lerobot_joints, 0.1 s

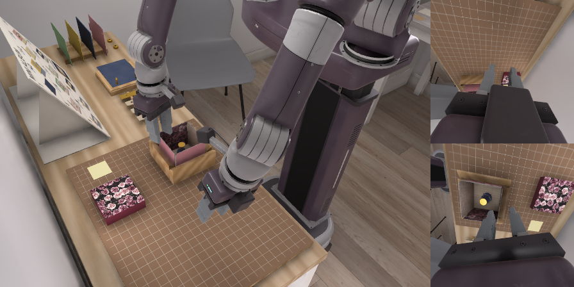R joints -19 60 -2 93 11 29 78, 486 -23 134, -2 9 -100, 94 35 1, 32. L joints 17 33 44 66 32 35 45, 524 262 175, 19 -27 -95, 98 -1 20, 32. Torso joints 843. Base. Camera 763 594 743, -42 -59 -69, -83 56 3
{"right_j1.pos": -18.5, "right_j2.pos": 60.2, "right_j3.pos": -1.6, "right_j4.pos": 92.6, "right_j5.pos": 11.3, "right_j6.pos": 28.5, "right_j7.pos": 78.1, "right_grip.pos": 34, "left_j1.pos": 17.3, "left_j2.pos": 33.1, "left_j3.pos": 43.5, "left_j4.pos": 66.2, "left_j5.pos": 32.2, "left_j6.pos": 35.4, "left_j7.pos": 44.5, "left_grip.pos": 34, "t1.pos": 842.6, "forward.pos": 0.0, "left.pos": 0.0, "turn_left.pos": 0.0}

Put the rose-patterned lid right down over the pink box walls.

{"right_j1.pos": -13.9, "right_j2.pos": 64.5, "right_j3.pos": -2.8, "right_j4.pos": 84.1, "right_j5.pos": 21.0, "right_j6.pos": 32.8, "right_j7.pos": 48.2, "right_grip.pos": 34, "left_j1.pos": 13.1, "left_j2.pos": 37.4, "left_j3.pos": 45.8, "left_j4.pos": 58.9, "left_j5.pos": 39.3, "left_j6.pos": 35.8, "left_j7.pos": 25.2, "left_grip.pos": 34, "t1.pos": 842.6, "forward.pos": 0.1, "left.pos": 0.0, "turn_left.pos": 0.0}
